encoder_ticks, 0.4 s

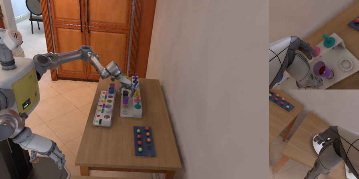R joints -15 89 38 130 -97 79 -144, 406 -388 226, 0 0 -100, 100 0 0, 104, tips 9 -10 133, 25 112 135, 7 113 135, -11 113 131. L joints 58 74 -61 118 50 -69 70, 665 326 124, 0 0 -100, -100 -10 0, 64, tips 12 -10 134, 26 -91 136, 6 -91 135, -11 -44 71. Torso joints 704. Base. Camera 728 -884 908, 0 86 -52, 99 6 10
1882,3059,2481,3528,950,2943,415,104,9,-10,133,25,112,135,7,113,135,-11,113,131,2711,2886,1349,3385,2621,1266,2842,64,12,-10,134,26,-91,136,6,-91,135,-11,-44,71,704,0,0,2048

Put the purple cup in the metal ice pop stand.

1881,3059,2481,3528,950,2943,415,104,9,-10,133,25,112,135,7,113,135,-11,113,131,2676,2871,1339,3373,2578,1288,2853,52,13,-17,134,26,-84,136,6,-83,135,-11,-44,71,704,0,0,2048
